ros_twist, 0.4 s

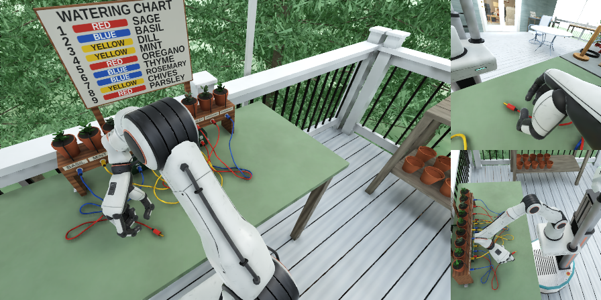R 448 159 38, -36 -25 -90, -58 82 0, 10, tips 24 44 155, 25 89 156, 9 62 105, -14 57 94, -31 55 85. Base. Head -33 44. Camera 11 113 721, 61 -39 -69, -54 -84 0

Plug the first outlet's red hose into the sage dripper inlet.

twist: {linear: {x: -0.046, y: -0.036, z: -0.033}, angular: {x: 0.00, y: 0.00, z: -0.21}}
gripper: {position: 0.010}
thumb: {thumb_x: 0.000, thumb_y: 0.000, thumb_z: 0.000}
index: {index_x: 0.000, index_y: 0.000, index_z: 0.000}
middle: {middle_x: 0.000, middle_y: 0.000, middle_z: 0.000}
ring: {ring_x: 0.000, ring_y: 0.000, ring_z: 0.000}
little: {little_x: 0.000, little_y: 0.000, little_z: 0.000}
cmd_vel: {linear: {x: 0.000, y: 0.000}, angular: {z: 0.000}}
head: {pan: 0.00, tilt: 0.00}
